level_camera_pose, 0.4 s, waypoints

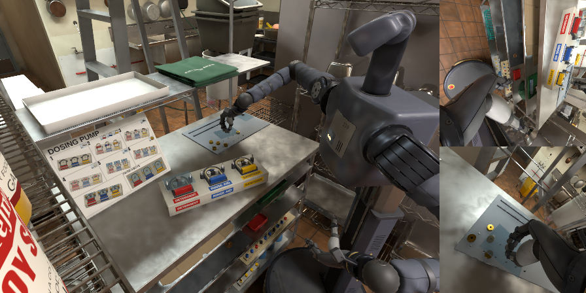R 29 678 1176, -1 100 0, -66 -1 75, 12, tips 16 33 124, 24 60 125, 6 60 125, -10 42 56, -22 41 51. L 309 669 513, 8 5 100, 51 -86 0, 96, tips 15 12 123, 21 -106 124, 4 -106 125, -13 -107 122, -28 -104 102. Base. Camera 771, -1 56 83, 100 1 0
R507670544499600500434499575012t500500500i500500500m500500500r500500500l500500500 L577667378508505600551414500096t500500500i500500500m500500500r500500500l500500500 B500500500

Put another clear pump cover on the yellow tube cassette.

R513665520500600499439500579000t500514496i499495498m499493496r500501499
